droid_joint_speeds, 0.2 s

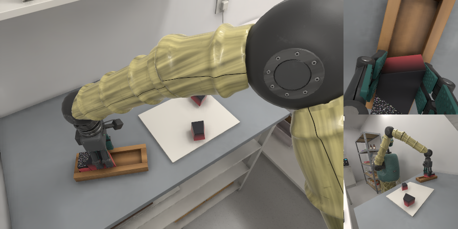R joints 145 -12 36 93 -14 -53 148, 676 190 929, 0 0 -100, -97 23 0, 53. Torso joints 483. Camera 247 110 1568, 60 -22 -76, -37 -93 -2

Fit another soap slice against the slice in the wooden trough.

[-0.03, -0.02, -0.02, 0.01, 0.00, 0.04, 0.00, 0.61, 0.000]
